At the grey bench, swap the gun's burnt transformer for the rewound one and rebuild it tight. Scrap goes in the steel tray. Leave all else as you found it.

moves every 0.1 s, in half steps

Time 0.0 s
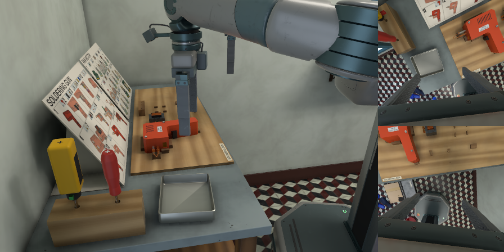C525 R542564518500600500513500599128e572496597 L503569410500600500513500599128e566513354

R502498502 L502498502
B503499500
B512497500
B523495500
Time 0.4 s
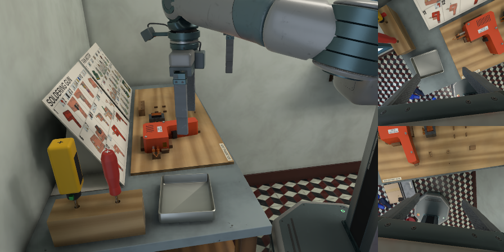C525 R540563519500600500513500599128e570497598 L501569411500600500513500599128e564513355

B533493500
R496504504 L496502504 B540490500
B545489500
B546489501
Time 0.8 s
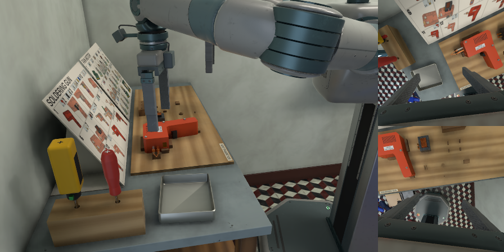C525 R521564526500600500513500599128e554497604 L482569418500600500513500599128e547513361

B544490500
B539491500
B532493500
B522495500
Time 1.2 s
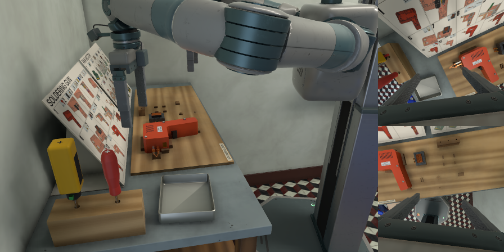C525 R506564531500600500513500599128e537496610 L466569424501600500513500599128e531513367

B511497500
hold
hold
hold
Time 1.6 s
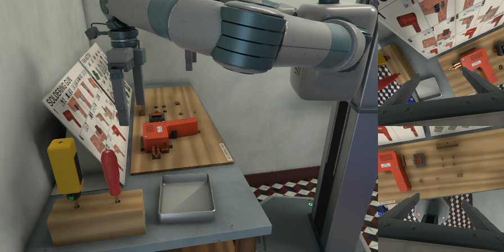C525 R506563532500600500513500599128e535496612 L466569424500600500513500599128e529513368

hold
hold
hold
hold
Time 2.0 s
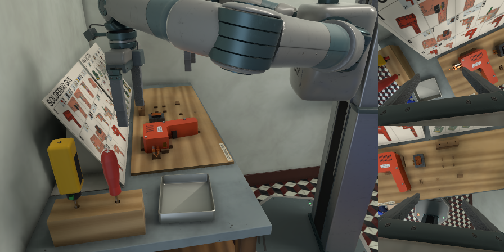C525 R505564532500600500513500599128e535497612 L465569424500600500513500599128e528513368

hold
hold
hold
L487482469500494500460
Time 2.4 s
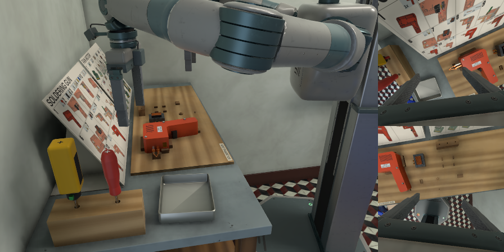C525 R505564532500600500513500599128e535496612 L465569424500600500513500599123e528513368

L471466435500490500460
L456450400500484500473
L449446382500482500500
L444448371498480502500
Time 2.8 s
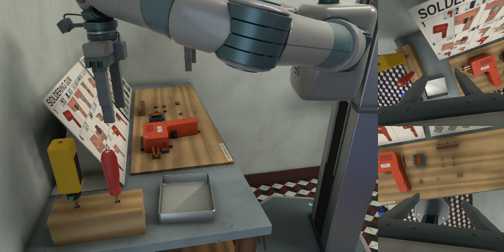C525 R505564532500600500513500599128e535497612 L457561406501600501504499600081e530512366

L442456367498478502500e496482510
L442468363498478502500e487486517
L442480363498478502500e475486529
L446492373498480502500
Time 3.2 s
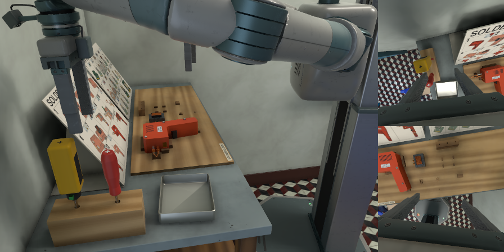C525 R505564532500600500513500599128e535497612 L447556382501600501490499600081e529510368

L455498394496484502500
L473500433496490502500
L489498469
L498498492
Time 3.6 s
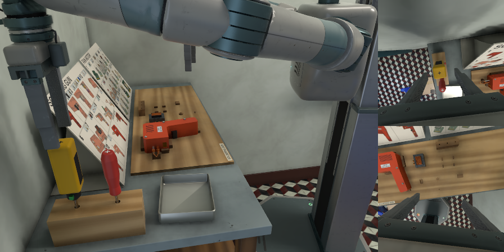C525 R505564532500600500513500599128e535497612 L442557370501600501485499599081e525509373

hold
hold
L502538502
L502580502
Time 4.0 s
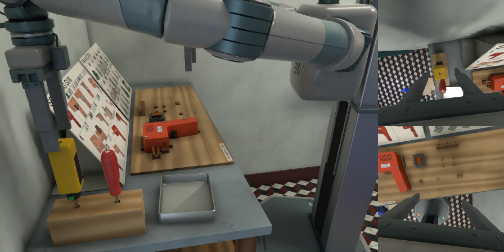C525 R505564532500600500513500599128e535496612 L442560370500600500484500599081e525510373

L504620500
L504636500
L504628500
L504606500
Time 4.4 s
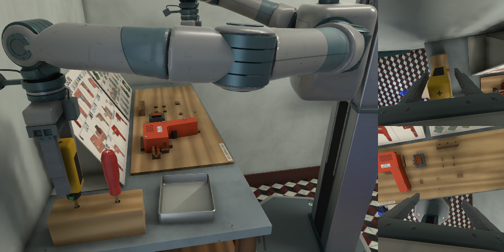C525 R505564532500600500513500599128e535497612 L442584370500600500485501599081e527521368

L504564498
L506530492
L507506482
L507498472
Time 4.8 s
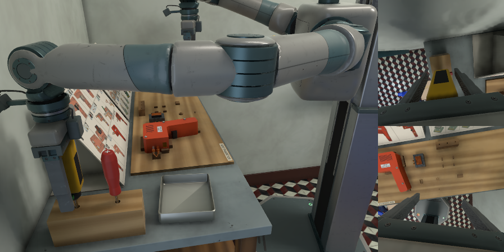C525 R505564532500600500513500599128e535497612 L442590368500600500485500599081e528525367

L507496472
L507496476
hold
hold
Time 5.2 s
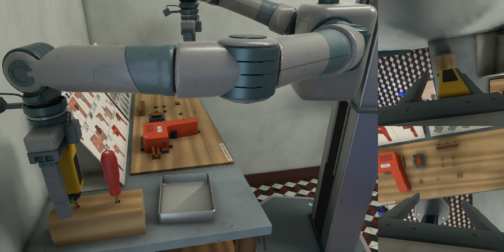C525 R505564532500600500513500599128e535497612 L443590364500600500485500599081e529525366

L502494510
L499492524
L497484530
L499480528
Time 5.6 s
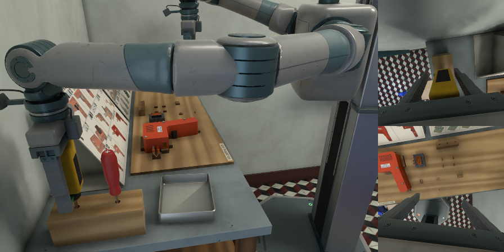C525 R505564532500600500513500599128e535497612 L442588367500600500485500599081e528524366

L501482518
L502488510500500500460
L502494504500500500460
L502496502500500500466
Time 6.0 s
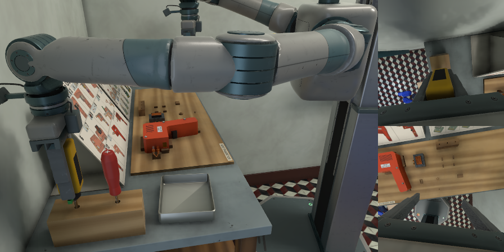C525 R505564532500600500513500599128e535497612 L442587369500600500485500599042e528524367

hold
hold
hold
hold
hold
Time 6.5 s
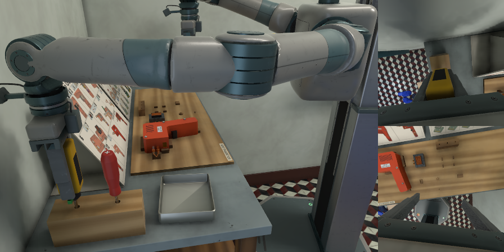C525 R505564532500600500513500599128e535497612 L442587369500600500485500599042e527524367

L506494502
hold
hold
hold
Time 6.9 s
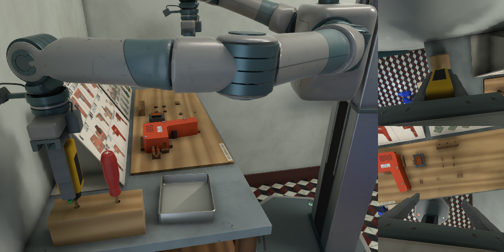C525 R505564532500600500513500599128e535497612 L442587369500600500485500599042e528524366

L504474502
L504452502
L504424502
L504408502e487458521
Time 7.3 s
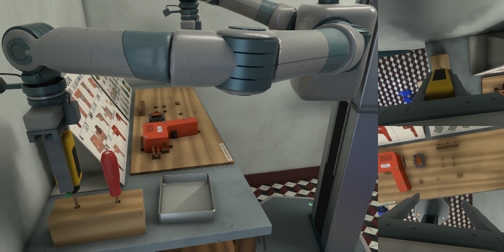C525 R505564532500600500513500599128e535496612 L442581369500600500485500599042e528521367

L504406504e483452525
L504414504
L502428504
L506444508
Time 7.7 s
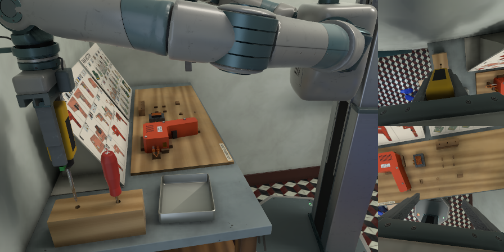C525 R505564532500600500513500599128e535497612 L442566369500600500485500599042e527513370

L514464539
L527482575
L537490612
L544494634
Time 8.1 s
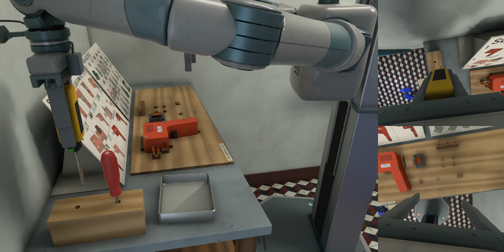C525 R505564532500600500513500599128e535497612 L445562379500600499484501599042e529512368

L547494646
L547496650
L547496650e483492521
L547496650e479486529
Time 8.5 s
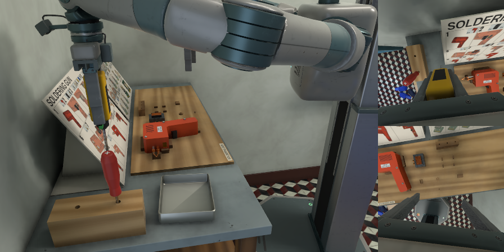C525 R505564532500600500513500599128e535497612 L453562405499600499485501599042e528512369

L549496648
L549496648
L549498650
L545504646
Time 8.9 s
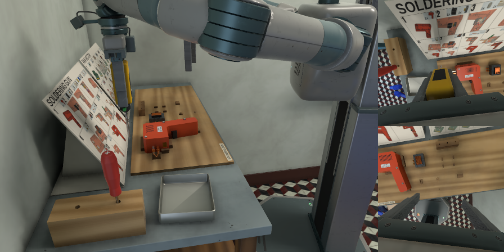C525 R505564532500600500513500599128e535497612 L461562431500600499485501599042e523509375

L542520630
L535536606e468506545
L523536565
L511528531
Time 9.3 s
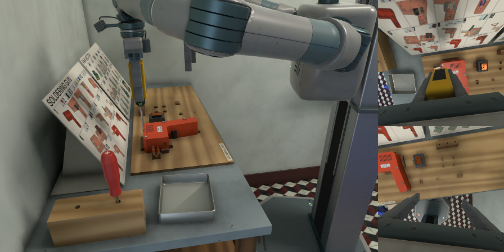C525 R505564532500600500513500599128e535496611 L467568450500600499485501599042e518509383

L504514508
hold
hold
hold
L504496502
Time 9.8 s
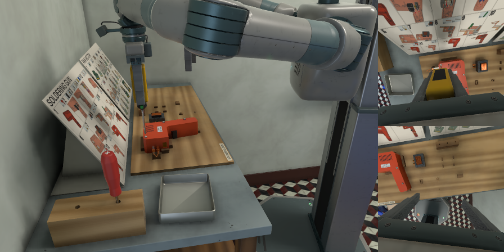C525 R505564532500600500513500599128e535496611 L467570451500600500485500599042e517511383

L504504502500500502500
L504512502
L504520500
L504526500
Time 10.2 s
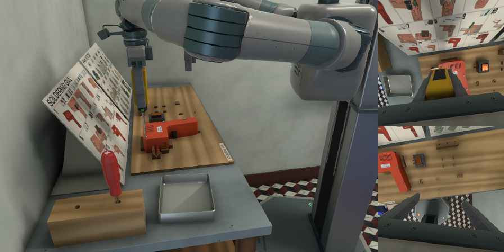C525 R505564532500600500513500599128e535496612 L467573451499600500485500599042e517512383

L504524500
L502524502
L502522502
L500518500
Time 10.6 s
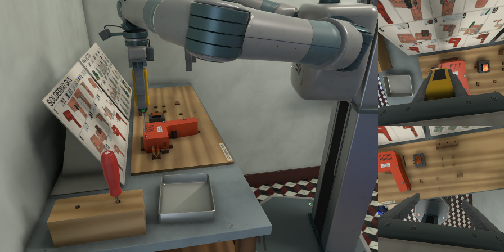C525 R505564532500600500513500599128e535497611 L467573451498600499485501599042e517512383

hold
L502516500502498500500
hold
hold
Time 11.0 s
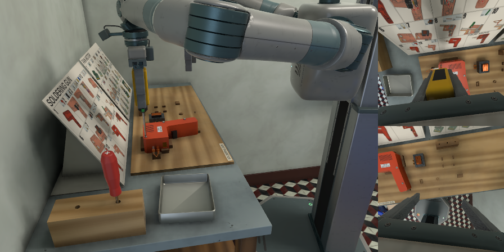C525 R505564532500600500513500599128e535497611 L467573451499600499484501599042e517512383

hold
hold
hold
hold
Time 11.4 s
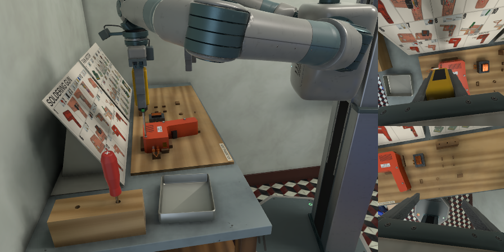C525 R505564532500600500513500599128e535497611 L467572451499600499484501599042e517512383

L500516500
hold
L502514500
hold
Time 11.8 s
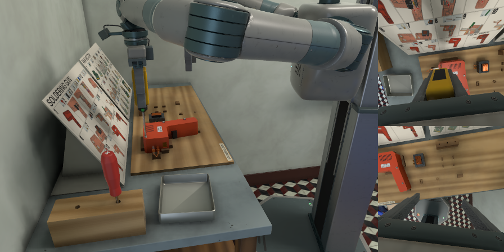C525 R505564532500600500513500599128e535497611 L467572451499600499484501599042e517512383

hold
hold
hold
hold
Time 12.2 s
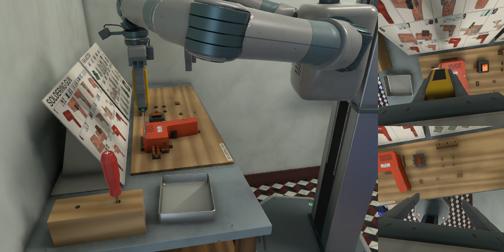C525 R505564532500600500513500599128e535497611 L467572451498600499484500599042e517512383

hold
hold
L502516500
hold
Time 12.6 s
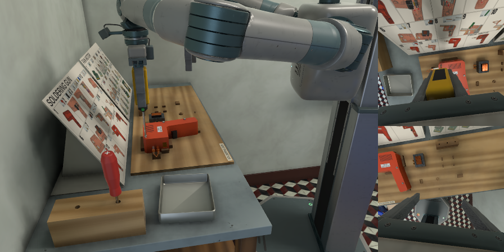C525 R505564532500600500513500599128e535497611 L467572451498600499484500599042e517512383

L500516500
hold
L502514500
hold
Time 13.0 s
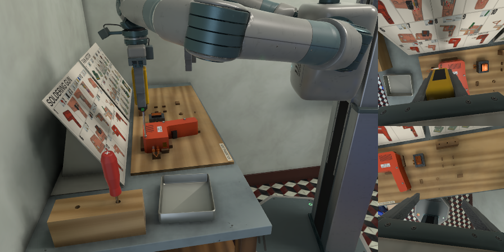C525 R505564532500600500513500599128e535497611 L467572451499600499484500599042e517512383

L502516500
hold
hold
hold
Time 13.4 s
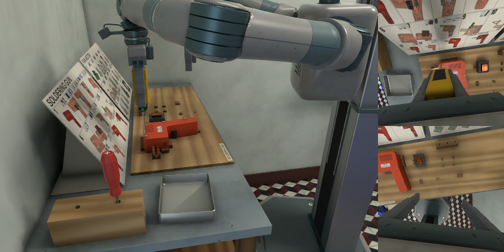C525 R505564532500600500513500599128e535497611 L467572451498600499484500599042e517512383

L502506500
L502498500
L502492500
L502486502
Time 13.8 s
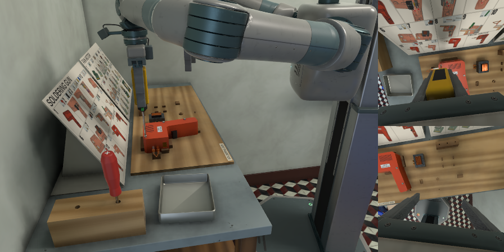C525 R505564532500600500513500599128e535497611 L467572451499600500484500599042e517512383

L506484506
L509484516
L520482537
L529478563
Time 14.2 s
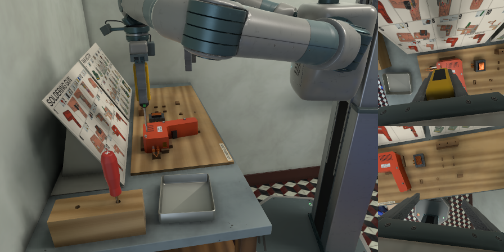C525 R505564532500600500513500599128e535496612 L469569455499600500484500599042e517511384

L542480594
L551488616e465482574
L551500614e467484575
L544508596
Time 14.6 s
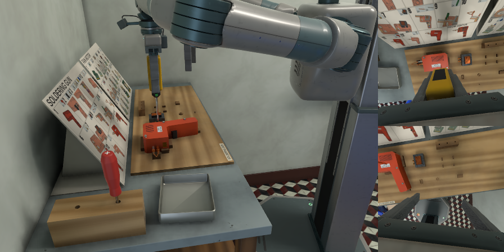C525 R505564532500600500513500599128e535496611 L476568474498600499484501599042e511507395

L529508559
hold
hold
hold
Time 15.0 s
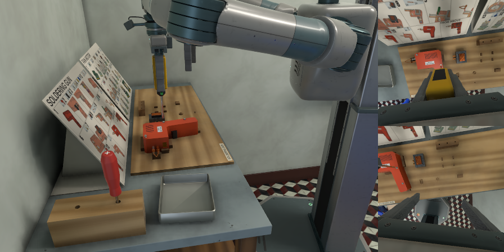C525 R505564532500600500513500599128e535496611 L479569479499600500484500599042e509507400

hold
hold
hold
L502498500
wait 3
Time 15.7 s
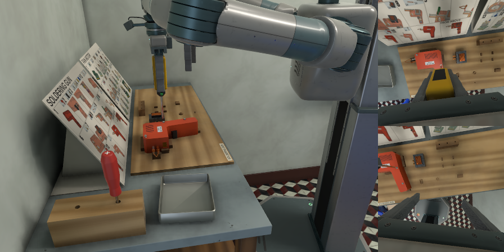C525 R505564532500600500513500599128e535496612 L479570479499600500484500599042e509507400

L502498500
L502504500500502500500
L504514500500502498500
L504522500
L504528500
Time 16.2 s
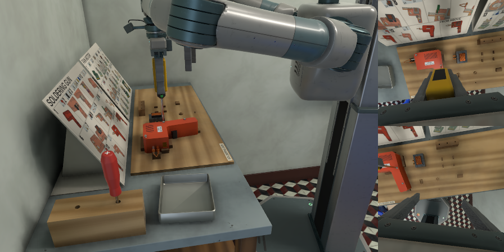C525 R505564532500600500513500599128e535496612 L479572479500600500485500599042e509509400

L502524500
L502524500
L502522500
L502516500
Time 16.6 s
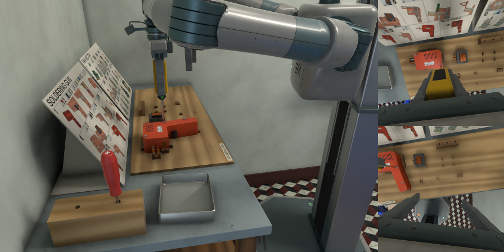C525 R505564532500600500513500599128e535497611 L479573479499600499485500599042e509509400

hold
hold
hold
L502516500
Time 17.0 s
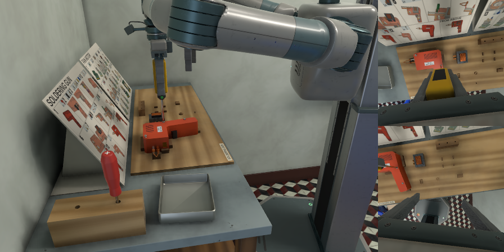C525 R505564532500600500513500599128e535497611 L479573479499600499485500599042e509509400

L502514500
hold
hold
hold
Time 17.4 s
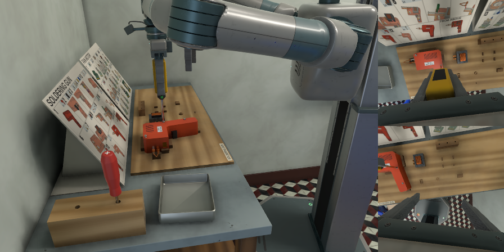C525 R505564532500600500513500599128e535497611 L479573479499600499485501599042e509509400

hold
L502514500
hold
hold
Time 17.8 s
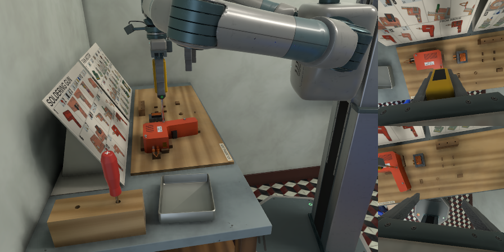C525 R505564532500600500513500599128e535497611 L479572479499600499485501599042e509509400

hold
hold
L502514500
hold
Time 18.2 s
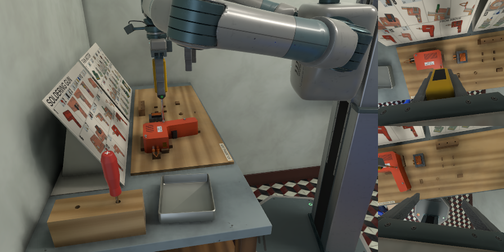C525 R505564532500600500513500599128e535497611 L479572479499600499485501599042e509509400

hold
hold
hold
hold
